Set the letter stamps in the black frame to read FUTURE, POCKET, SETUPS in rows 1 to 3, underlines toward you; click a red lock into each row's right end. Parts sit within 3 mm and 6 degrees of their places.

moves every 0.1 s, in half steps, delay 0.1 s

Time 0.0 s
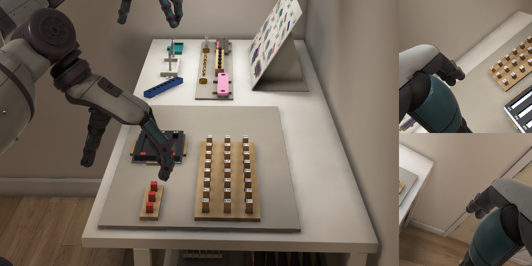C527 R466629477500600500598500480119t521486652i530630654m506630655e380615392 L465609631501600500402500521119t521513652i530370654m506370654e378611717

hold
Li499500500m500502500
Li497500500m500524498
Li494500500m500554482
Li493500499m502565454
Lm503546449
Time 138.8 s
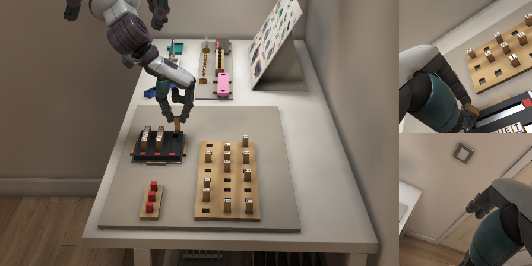C527 R466563477500600500598500480119t521486652i530630654m506630655e369551401 L482670611500600500400500494002t521459653i524429655m509445579e407557696

L494526506e492526504
hold
L501500498
Lt502491497
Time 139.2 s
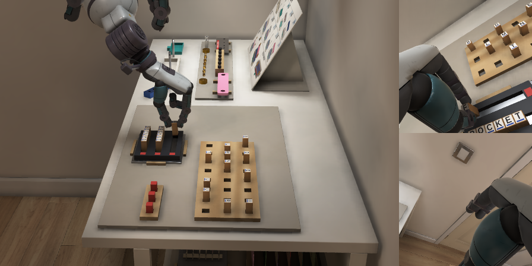C527 R466563477500600500598500480119t521486652i530630654m506630655e369550401 L481673612500600500400500494002t521459653i524429655m509445579e406560696

hold
hold
L503500499501500503500
L504500501499500504500
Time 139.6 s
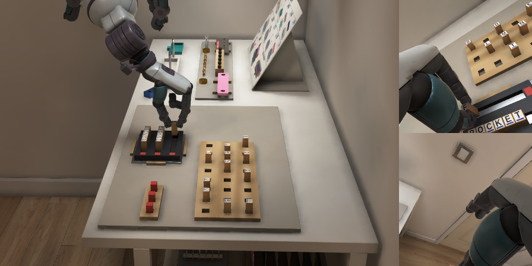C527 R466563477500600500598500480119t521486652i530630654m506630655e369551401 L481673612499600501400499494002t522459653i524429655m509445579e406560696

hold
hold
L500504500
L500506500
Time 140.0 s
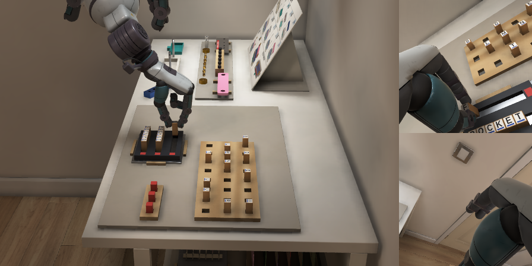C527 R466563477500600500598500480119t521486652i530630654m506630655e369551401 L482673612498600500400498494002t522459653i524429655m509445579e406560696

L500510500
L500510500
L499512502
L501512503
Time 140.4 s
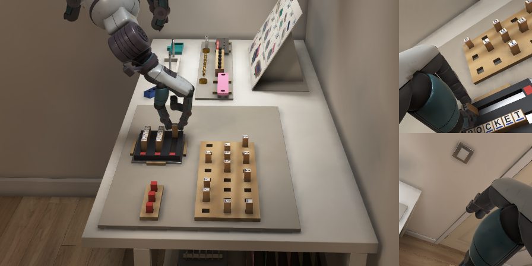C527 R466563477500600500598500480119t521486652i530630654m506630655e369551401 L482676612498600500400498494002t522459653i524429655m509445579e407561696

L499512504
L499512504
L499508504
hold
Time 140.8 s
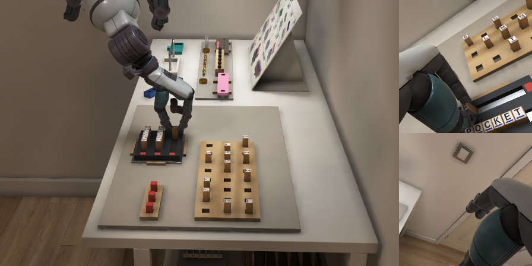C527 R466563477500600500598500480119t521486652i530630654m506630655e369551401 L482678613498600500400498494002t522459653i524429655m509445579e407562696

L501500503t503491498
hold
hold
hold
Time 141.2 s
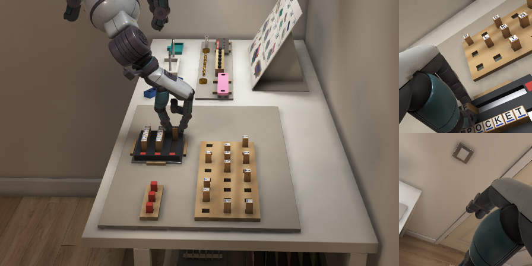C527 R466563477500600500598500480119t521486652i530630654m506630655e369551401 L482678613498600500400498494002t523459653i524429655m509445579e407562696

Lt501495499i501505499
Lt500500499i500501500
Lt500501500i500499500
Lt500501500
Lt500501500i500499499
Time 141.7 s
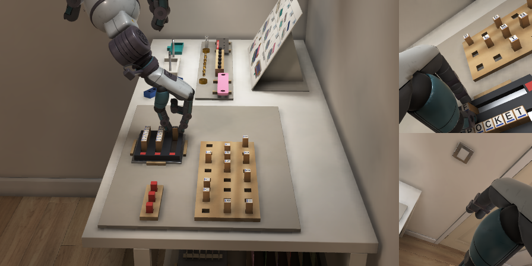C527 R466563477500600500598500480119t521486652i530630654m506630655e369551401 L482678613498600500400498494004t522461653i524428656m509445579e407562696

Lt500501500
Lt500505500i499495500m500500501
Lt500506500i499493500m500500502
Lt499506500i499495500m500501509
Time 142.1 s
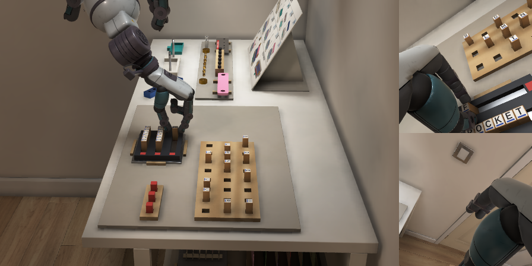C527 R466563477500600500598500480119t521486652i530630654m506630655e369550401 L482678613498600500400498494008t522462653i524424655m509445579e407562696

Lt499506501m500501506
L500502500t499506501m500503506
L500502500t499507501m500502505
L502502501
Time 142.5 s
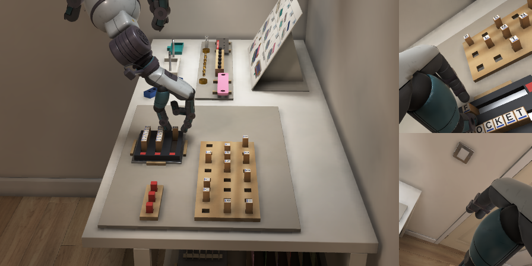C527 R466563477500600500598500480119t521486652i530630654m506630655e369551401 L482678613498600500400498494010t522464653i523421655m509446586e407562696

L502502501t499506501
L502490501m500499502
L500472500
L502456489t499504501m500499502e498478503
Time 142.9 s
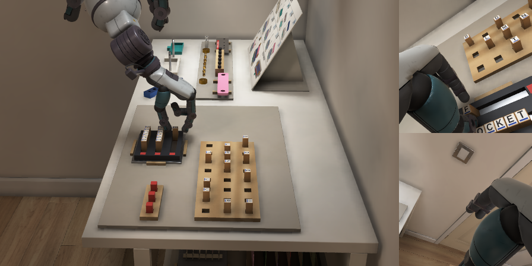C527 R466563477499600500598501480119t521486652i530630654m506630655e369551401 L483677613498600500400498494012t522467653i523421655m509448591e407562695

L508448474t499500501m499499501
L515456448t500496500
L521480425t501494499m500499501
L528498406502502501500t501494499e567502431
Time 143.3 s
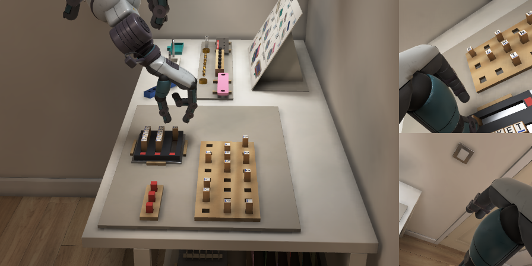C527 R466563477500600500598500480119t521486652i530630654m506630655e369550401 L484668607498600500400498494014t521468654i523421655m508446592e411558692

L532504397e573504421
L533502392501504498500t500498500e569506416
L528504392499504497500e562512417
L530500393499504497500e558510416
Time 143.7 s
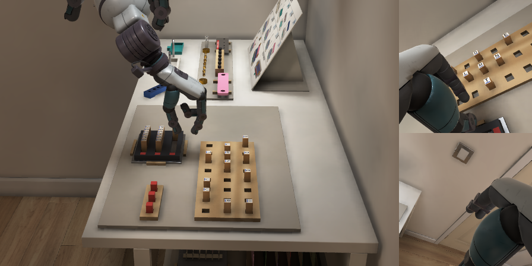C527 R466563477499600500598501480119t521486652i530630654m506630655e369551401 L490669588498600501400498495010t522464653i523421655m509446593e422559680

L530502393499504497500e555510414
L528508396499504497500e551514412
L532502394499504497500e544512412
L528502403e536512416
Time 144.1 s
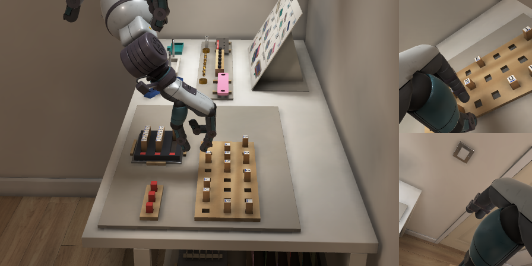C527 R466563477500600500598500480119t521486652i530630654m506630655e369550401 L497669564499600500400499498010t522463653i523421655m509446593e436562657

L522506416e531514424
L517512437499502497500e521516442
L511524462e512520460
L508524481
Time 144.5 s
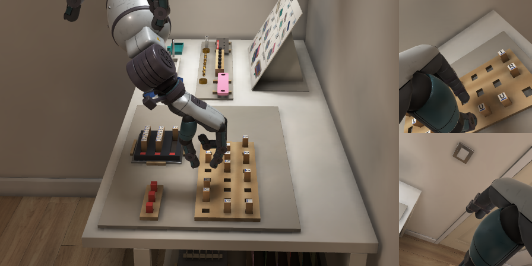C527 R466563476499600500598501480119t521486652i530630654m506630655e369550401 L502671549500600501400500500010t522463653i523421655m509446593e440565645

L502514494
hold
hold
hold
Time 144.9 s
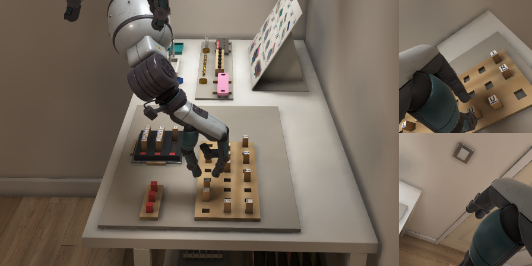C527 R466563477500600500598500480119t521486652i530630654m506630655e369550401 L502674547500600500400500500010t522463653i523421655m509446593e441566643

L500514500
L502526501
L502532501
L500524500
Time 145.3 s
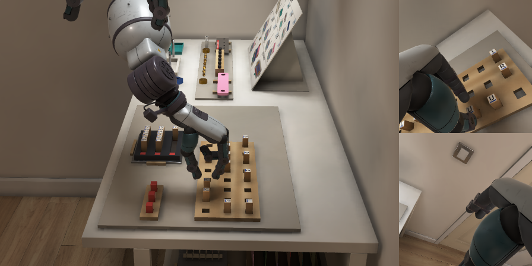C527 R466563477500600500598500480119t521486652i530630654m506630655e369550401 L502677547500600501400500500010t522463653i523421655m509446593e440569643

L500512500
L500504500
hold
Lt500499500i500502500
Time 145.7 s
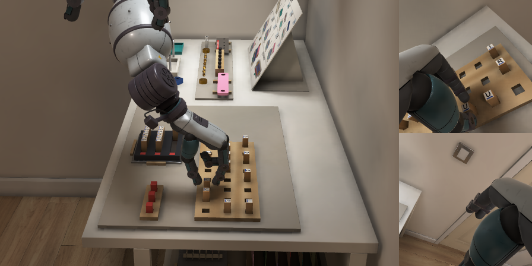C527 R466563477500600500598500480119t521486652i530630654m506630655e369550401 L502679547500600500400500500010t522463653i523421655m509446593e440570642

Lt500495500i501505500
Li501505500
Lt500495500i501505500
Lt499496500i500505500
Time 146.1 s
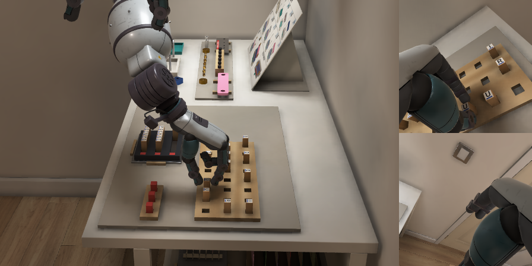C527 R466563477500600500598500480119t521486652i530630654m506630655e369550401 L502679547500600500400500500004t522460653i524425655m509446593e440570642

Lt500499499i500502499
Lt500496498i500505498m500500498
Lt501492497i501508497m500501496
L500498500t501491498
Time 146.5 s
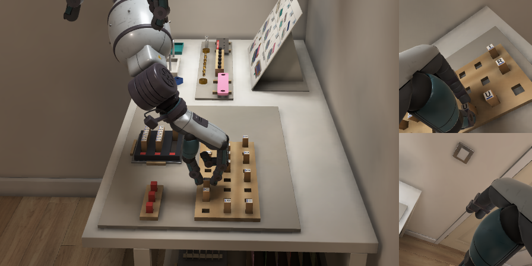C527 R466563477500600500598500480119t521486652i530630654m506630655e369550401 L502679547500600500400500500002t521459653i524427655m509446593e440570642

L500486500i501508498m500500496e502486501
L499470502m500500496e503478507
L499448504m500500496e499466516
L493440514m500500496e496464528
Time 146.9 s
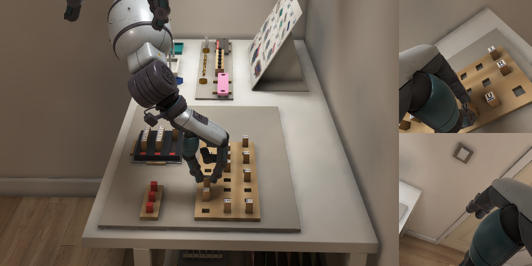C527 R466563477500600500598500480119t521486652i530630654m506630655e369551401 L502675547501600500400501500001t521458653i524427655m509446587e441567644

L488446540e485464548
L476470568499498502500m500500496e476476568
L470490593e465484585
L468498603501496503500m500500497e458490590
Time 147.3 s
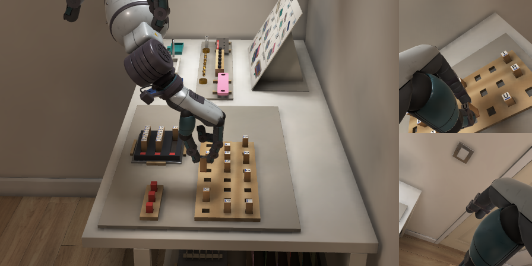C527 R466563476500600500598500480119t521486652i530630654m506630655e369550401 L500667554501600500400501499001t521458653i524427655m509446583e438561652

L466500609502496501500m500499498e451492592
L466500607500496500500e448490590
L463504607500496500500m500498498e444492588
L466500607501496503500e438492586
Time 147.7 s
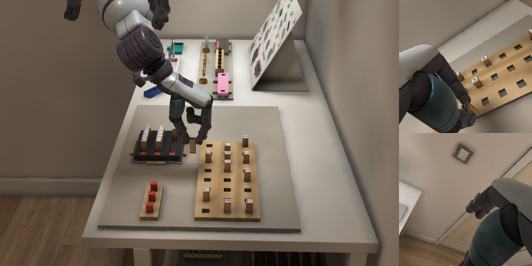C527 R466563477499600500598501480119t521486652i530630654m506630655e369551401 L492667578501600500400501497001t521458653i524427655m509445580e425559675

L466498607501496503500e433492583
L465504604502496501500e432494577
L467514593e440500566
L472524575e450504551
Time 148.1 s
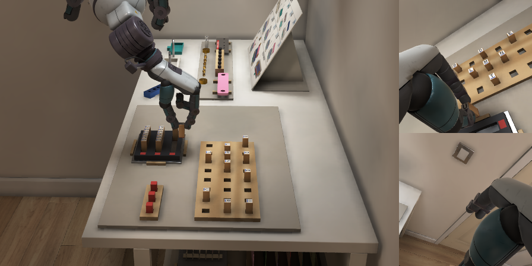C527 R466563477500600500598500480119t521486652i530630654m506630655e369550401 L485667600500600500400500494002t521458653i524427655m509444578e412558691

L482534546e472510527
L491532521e490510508
L497526505
hold
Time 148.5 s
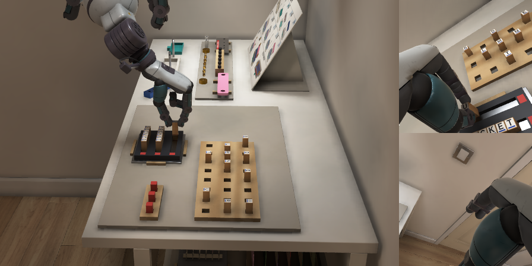C527 R466563477499600500598500480119t521486652i530630654m506630655e369550401 L481673608500600501400500494002t521458653i524427655m509444578e408560694

hold
L497500501
hold
hold
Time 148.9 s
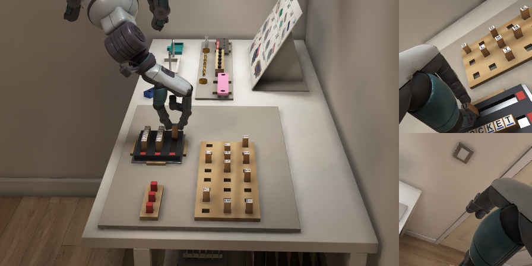C527 R466563477500600500598500480119t521486652i530630654m506630655e369550401 L481673608500600501400500494002t521458653i524427655m509444578e408560694

L503500499
L503500499498502499500
L503504499498504499500
L500506500
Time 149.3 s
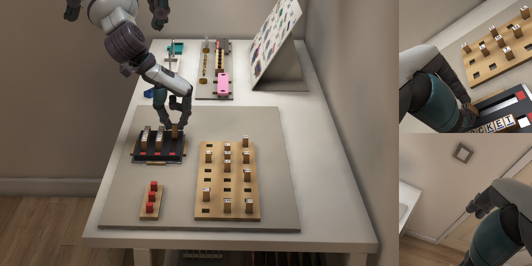C527 R466563477500600500598500480119t521486652i530630654m506630655e369550401 L481673608500600500400500494002t521458653i524427655m509444578e408560694

L500510500
L501510503
L501514503
L501514503
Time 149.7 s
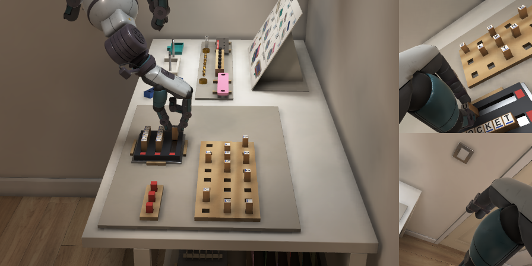C527 R466563477500600500598500480119t521486652i530630654m506630655e369550401 L481675608501600500400501496002t521458653i524427655m509444578e408561694

L501514503
L499510504
L499506504
hold
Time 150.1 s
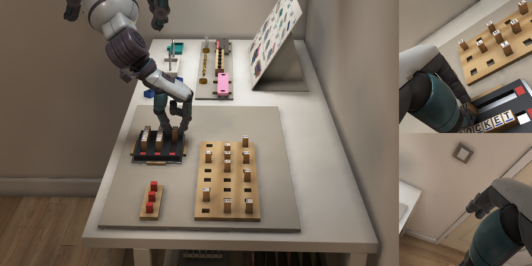C527 R466563477500600500598500480119t521486652i530630654m506630655e369550401 L481678609501600500400501495002t521458653i524427655m509444578e408563694

hold
hold
L502502501t501496499i501504499
Lt499500500i500501500
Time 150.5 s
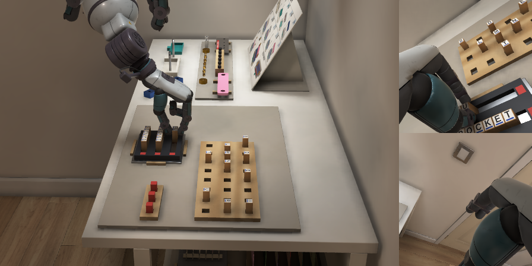C527 R466563477500600500598500480119t521486652i530630654m506630655e369550401 L481678609501600500400501495002t521458653i524427655m509444578e408563694

Lt500501500i500499500
hold
Lt501501500i500499500
Lt500501500i499498500
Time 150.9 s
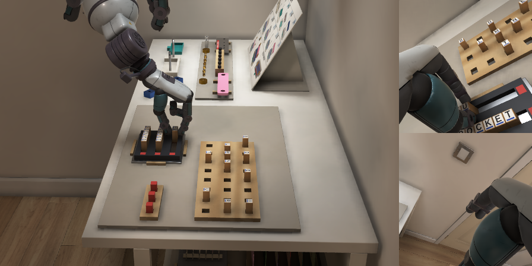C527 R466563477500600500598500480119t521486652i530630654m506630655e369550401 L481678609501600500400501495004t521460653i524426655m509444578e408563694

Lt500504500i499495500
Li499496500
Lt500502500m500500502
Lt500502500i500499500
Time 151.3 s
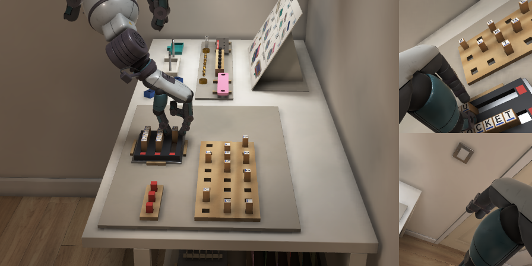C527 R466563477500600500598500480119t521486652i530630654m506630655e369550401 L482678609501600500400501495009t521462653i523421655m509444578e408563694

L500500500m500500502
L503500499m500501501
Lt500503500m500501501
L504500501
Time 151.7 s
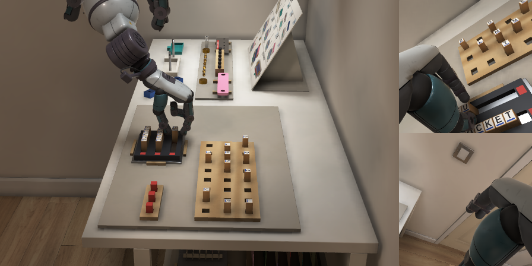C527 R466563477500600500598500480119t521486652i530630654m506630655e369550401 L482678609501600500400501495009t521462653i523421655m509444580e408563694

L504488501t500501500
L502470501
L507454493t500499501m500500503e501476503
L515450477
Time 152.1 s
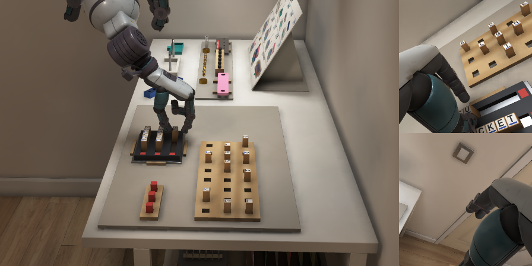C527 R466563477500600500598500480119t521486652i530630654m506630655e369550401 L483674609501600500400501495011t521464653i523421655m509445581e408560695

L533462454t500499500m500503506
L549482434502502501500m500502506
L558500419502504501500e567500427
L561506411500506500500m500500503e570502419
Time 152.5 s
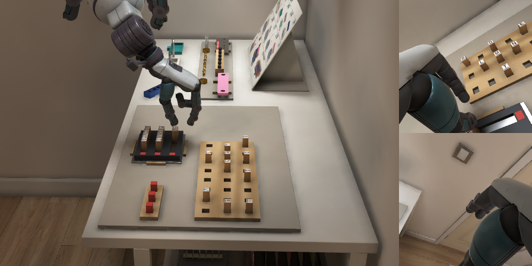C527 R466563477500600500598500480119t521486652i530630654m506630655e369551401 L488668602501600500400501496009t521463653i523421655m509447587e413559690

L561506415500504500500m500500503e562504421
L550510428500504500500e551510430
L538514446m499499502e536512445
L522524467
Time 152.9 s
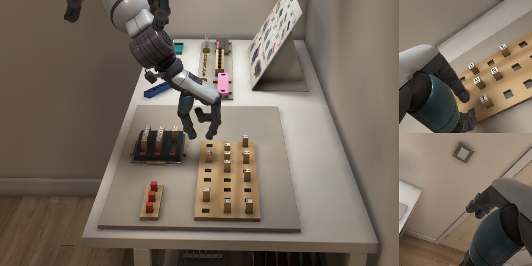C527 R466563477500600500598500480119t521486652i530630654m506630655e369550401 L501670583500600500400500500009t521463653i523421655m509447591e428560671

L511524483m500499501
L505514496m500499501
hold
hold
